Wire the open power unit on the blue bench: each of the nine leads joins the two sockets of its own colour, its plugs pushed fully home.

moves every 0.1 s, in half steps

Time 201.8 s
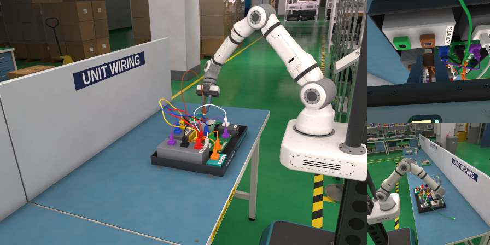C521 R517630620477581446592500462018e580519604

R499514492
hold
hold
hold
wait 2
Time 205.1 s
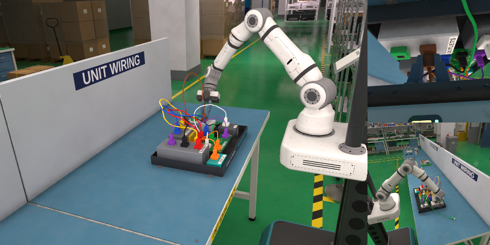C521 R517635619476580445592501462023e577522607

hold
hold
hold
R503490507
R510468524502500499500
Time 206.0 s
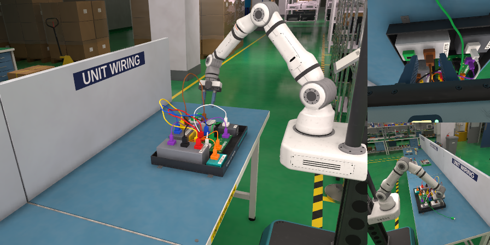C521 R523625634484592464592501462038e584515603

R547478615577498471500
R544486612577490471500
R541486606576482473500
R534484599573474477500
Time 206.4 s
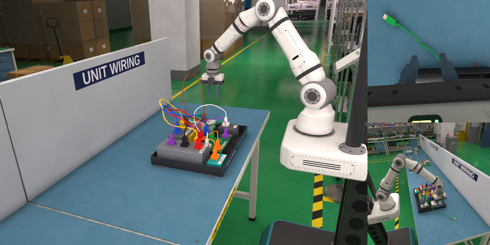C521 R532622656503599515595502467038e586510596

R526474589568470481500
R513462575562468488500
R499452555557466492500
R476446525554466495500
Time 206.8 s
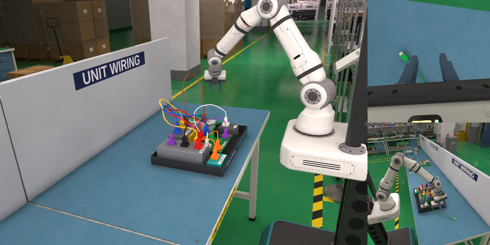C521 R536614671505583556599502489038e588507592

R458456504550466497500
R452484494545468499500
R456520492536468503500
R461552494523464504500
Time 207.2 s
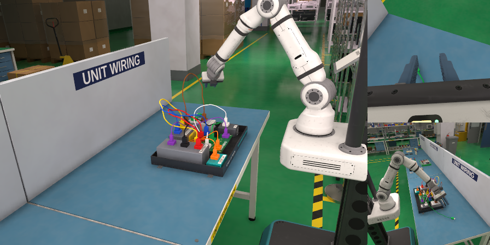C521 R527611671491562578599501511038e585507588

R467572492514460503500
R472584494507458501500
R471592497503458501500
R470598506498460501500
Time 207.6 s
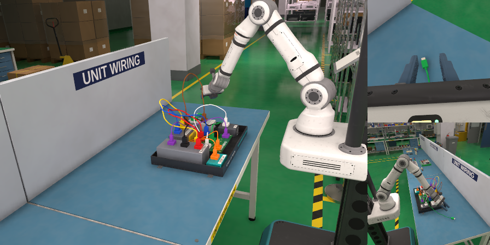C521 R521627671468556577593500538038e578515596

R471594514498466501500
R478578520501478502500
R483554518
R492526512
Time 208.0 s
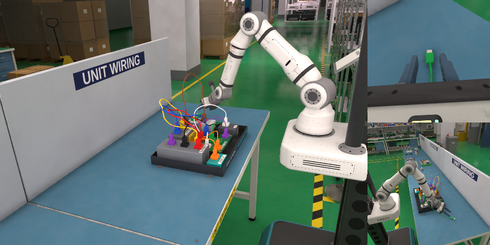C521 R516643674456556570585501552038e572526607

R497508503500500500500
R500498500
hold
hold
hold
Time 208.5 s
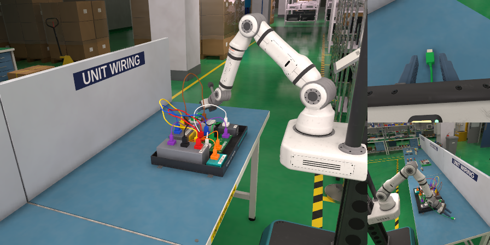C521 R516644674456556570585501552038e572527607

R493512514500500500494
R485528526
R484542530
R488542522
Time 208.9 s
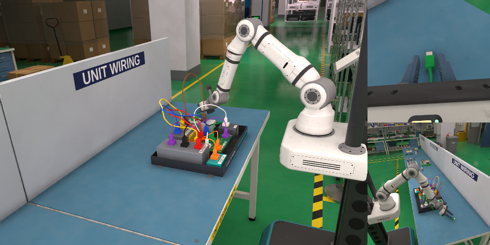C521 R513650679456556570585501552032e569532610

R495534513
R498526505
R499514503
R500506500
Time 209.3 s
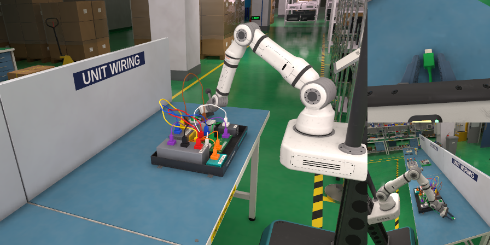C521 R513654680456556570585501552032e567537613

hold
R500502500500500500468
hold
hold
hold
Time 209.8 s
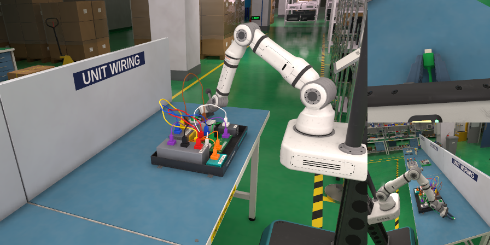C521 R513654680456555571585501552018e567537613

hold
hold
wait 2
R499472487499500503500
R499440472496500506500
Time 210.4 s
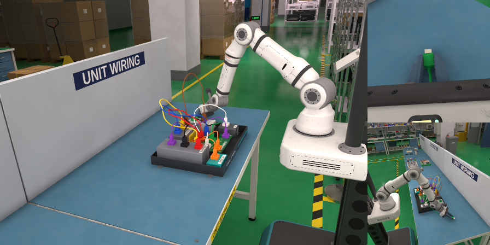C521 R513653680456556571585501552018e567536612

R501406461484506513500
R502392456466512518500
R497382456454516521500
R495376457448518521500
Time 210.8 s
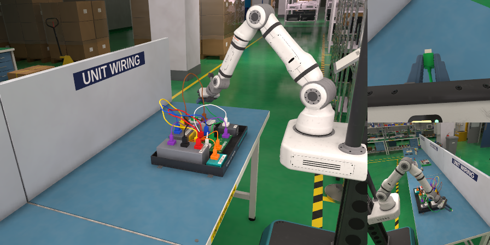C521 R512629670453565560587524542018e578518601

R494376459444522523500
R491376463443522523500
R487378453440520522500
R486386439438518519500
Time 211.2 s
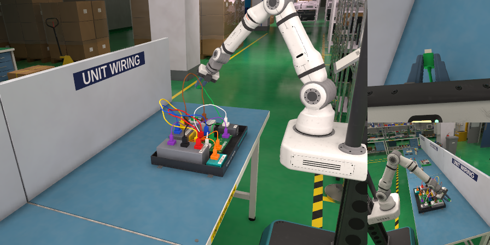C521 R511605661449577538585550514018e593504590

R481410412434512512500
R475444391431508505500
R475500387427506491500
R482552397424504479500
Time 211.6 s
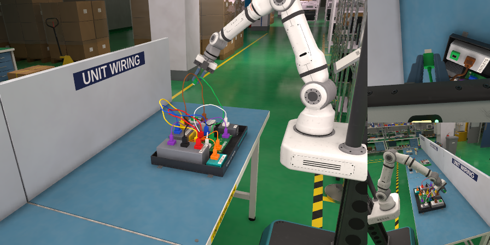C521 R507597640450587502586549484018e598501585

R491594426423506471500
R496610452426510468500
R497616462432510465500
R497610460439508467500
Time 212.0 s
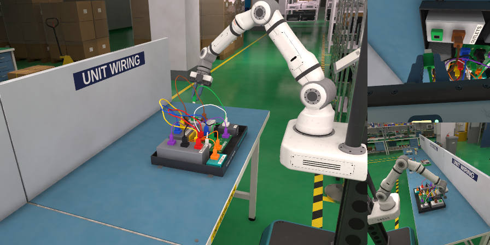C521 R505619630469586460591516462018e583514599

R495590461458502476500
R496566469477498486500
R497536482
hold
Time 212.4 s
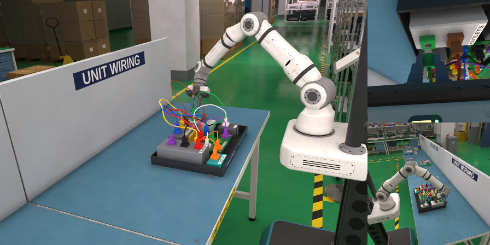C521 R504630625477582447592501461018e573526607

R500500500500500500500
R502498499
hold
hold
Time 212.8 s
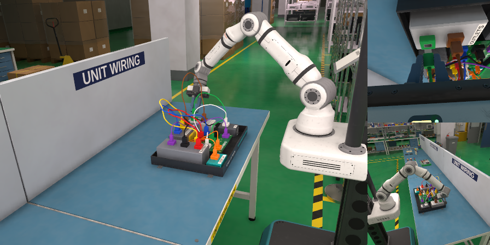C521 R504630624477581447592501461018e573526607

hold
hold
hold
R499506498
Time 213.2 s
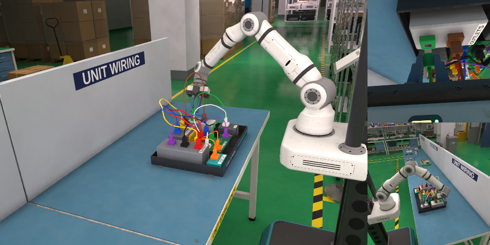C521 R504630625477582447592501461018e573526607

R499512498
R501518497
R501518497
R500516500
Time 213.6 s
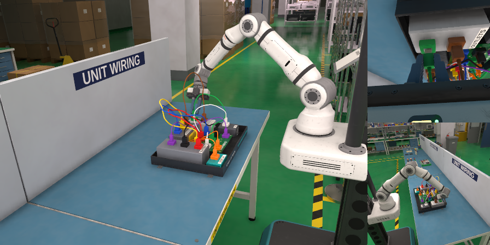C521 R504633624477581447592501461018e572527608

R500518500
R500520500
hold
hold
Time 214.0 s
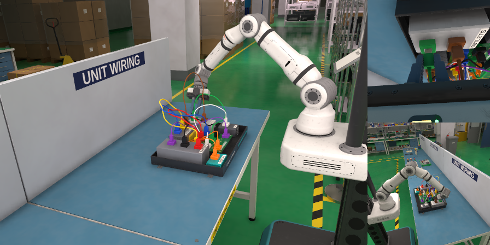C521 R504633625476581446592501461018e572528608

R500508500
R501488497
R501484497
hold
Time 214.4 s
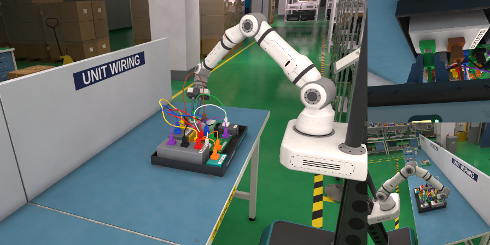C521 R504633624477582447592501461018e572527607

R500500500
R498510501
R500514500
R501516497
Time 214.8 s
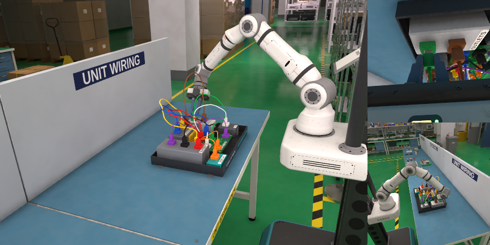C521 R504634625477581447592501461018e572528608

R501514497
hold
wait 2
R501518497
R501526497
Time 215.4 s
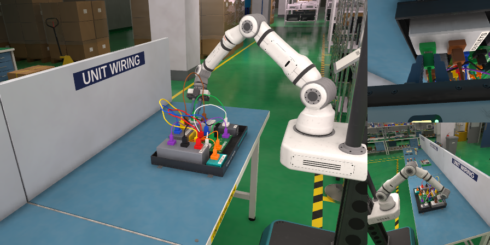C521 R504635625476581447592502461018e572528608

R501526497
R501516497
R501510497
R501504497
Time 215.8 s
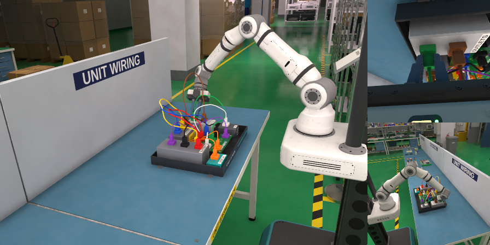C521 R504636625476581447592502461018e571529609

hold
hold
R500500500500500500500
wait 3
R500500500500500500512
hold
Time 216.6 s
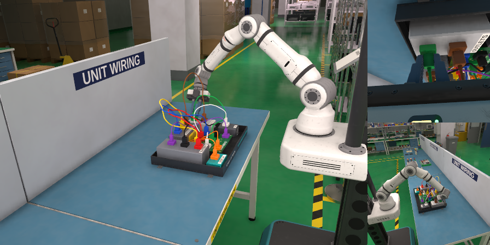C521 R504636625476581447592501461018e571528608

hold
hold
R500498500
R505480513
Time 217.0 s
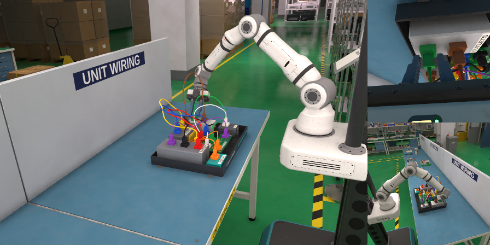C521 R504636625476581447592501461030e571528608

R511456528
R513428549
R508408562500500500508
R495402571504500498500
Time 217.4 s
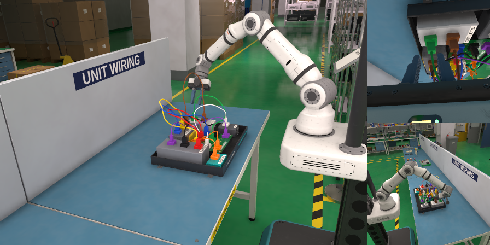C521 R506620635476581447592502461030e576525609

R485402575509500496529
R495414582515500494500
R519426588519500492536
R561454570519500492500
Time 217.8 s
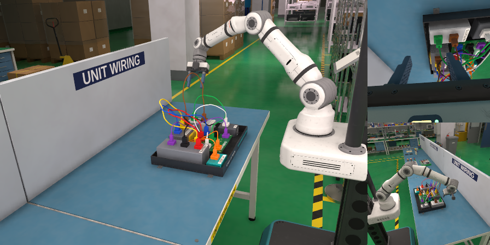C521 R506605649479587455592502461062e579525612

R598480538517500493500
R616496504511500495500
R612494484
R586484484501500497500
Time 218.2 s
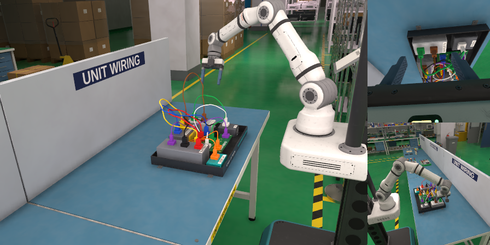C521 R529602652482591462592502461080e590514607

R558472494
R529476503
hold
hold
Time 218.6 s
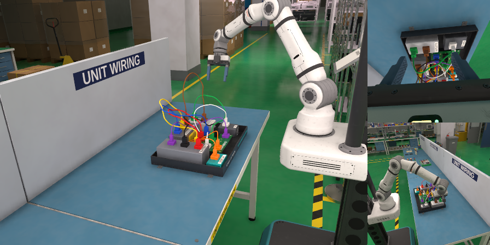C521 R535598652483591462592501461080e595510605

hold
hold
hold
hold
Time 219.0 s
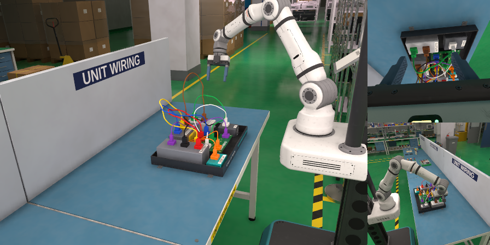C521 R535598652483591462592501461080e595510605

hold
hold
hold
hold
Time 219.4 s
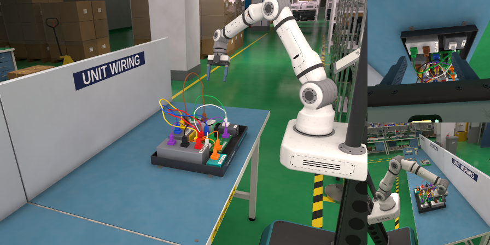C521 R535598652483591462592501461080e595511605

done
